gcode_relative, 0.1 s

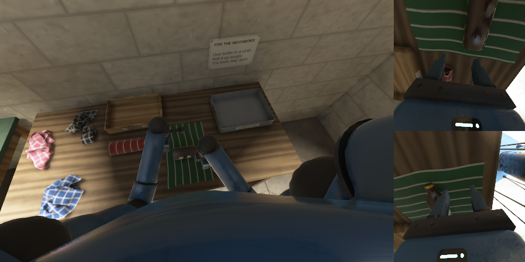R 322 -96 99, 1 2 -100, -100 0 -1, 49. L 450 75 119, 11 0 -99, -99 11 -11, 61. Base. Camera 94 -13 865, 47 -9 -88, -19 -98 0

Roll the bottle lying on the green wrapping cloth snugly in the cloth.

T1 G91 G1 X-4.2 Y-1.1 Z-2.8 A-0.2 B0.1 C0.0 S46.8
T2 G91 G1 X-19.2 Y1.8 Z-3.4 A0.1 B0.5 C0.7 S56.7
